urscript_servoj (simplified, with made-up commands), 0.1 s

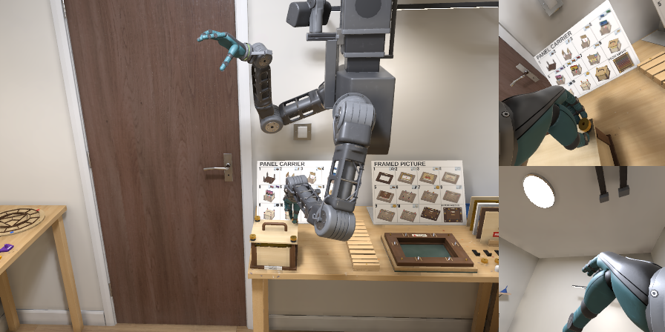R joints 61 7 -34 119 19 -56 50, 503 92 834, 53 77 -34, 48 6 88, 96, tips 15 -12 123, 21 106 124, 4 106 125, -13 107 122. L joints 10 30 -70 118 23 -55 -6, 229 -50 145, 1 0 -100, -23 97 0, 24, tips 12 -27 124, 24 -68 125, 6 -65 124, -10 -43 56. Torso joints 652. Base. Camera 210 1599 992, 11 -93 -35, -99 -11 -3
right: servoj([1.0679, 0.1205, -0.5894, 2.0763, 0.3387, -0.9840, 0.8738])
right: rq_move(0)
right: set_thumb([0.015, -0.012, 0.123])
right: set_index([0.021, 0.106, 0.124])
right: set_middle([0.004, 0.106, 0.125])
right: set_ring([-0.013, 0.107, 0.122])
left: servoj([0.1784, 0.5315, -1.2232, 2.0531, 0.3979, -0.9543, -0.0968])
left: rq_move(191)
left: set_thumb([0.012, -0.027, 0.124])
left: set_index([0.024, -0.068, 0.125])
left: set_middle([0.006, -0.065, 0.124])
left: set_ring([-0.010, -0.043, 0.056])
set_torso([0.652])
set_base([0.000, 0.000, 0.0000])

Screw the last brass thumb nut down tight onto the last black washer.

right: servoj([1.0689, 0.1200, -0.5893, 2.0756, 0.3379, -0.9844, 0.8739])
left: servoj([-0.1013, 0.4347, -1.0964, 2.0884, -0.0956, -1.0224, 0.3143])
left: rq_move(190)
left: set_middle([0.006, -0.066, 0.124])
set_base([0.000, 0.000, -0.0001])
